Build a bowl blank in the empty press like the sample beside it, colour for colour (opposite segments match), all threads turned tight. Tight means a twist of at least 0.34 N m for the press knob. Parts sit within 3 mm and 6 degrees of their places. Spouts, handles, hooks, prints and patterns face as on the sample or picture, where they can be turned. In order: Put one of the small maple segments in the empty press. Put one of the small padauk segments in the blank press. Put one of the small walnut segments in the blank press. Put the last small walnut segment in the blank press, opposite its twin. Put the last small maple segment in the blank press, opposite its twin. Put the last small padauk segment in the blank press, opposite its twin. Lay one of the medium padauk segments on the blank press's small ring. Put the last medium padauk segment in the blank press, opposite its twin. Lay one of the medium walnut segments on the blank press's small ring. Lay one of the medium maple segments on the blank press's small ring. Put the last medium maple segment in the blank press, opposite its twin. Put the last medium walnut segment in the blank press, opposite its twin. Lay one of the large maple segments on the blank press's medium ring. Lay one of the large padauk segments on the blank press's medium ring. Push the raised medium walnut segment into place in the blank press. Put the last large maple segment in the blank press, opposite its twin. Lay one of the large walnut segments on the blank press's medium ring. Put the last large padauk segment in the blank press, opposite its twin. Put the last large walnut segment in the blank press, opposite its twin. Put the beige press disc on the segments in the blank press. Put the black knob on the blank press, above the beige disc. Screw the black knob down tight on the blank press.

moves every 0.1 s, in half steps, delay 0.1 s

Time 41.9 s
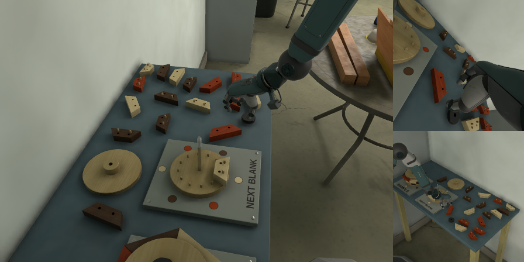C542 R532635426502599517413493549030t515516624i515578625m506544574e585504381

R543506627503518495500t501498500i500503500
R543508627503516495500
R544508625502516494500t500498500i500502500
R544510625502514494500
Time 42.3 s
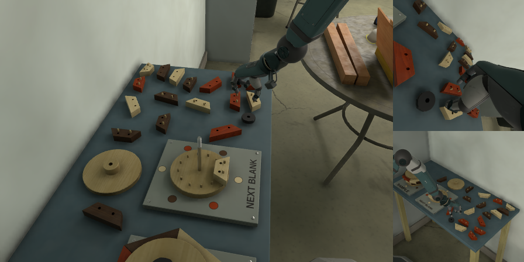C542 R540636452508598517420496560033t515514624i515580625m506544574e590509392

R542512624502514494500
R541514621502512497500
R539516615502512497500
R533520597500508496500
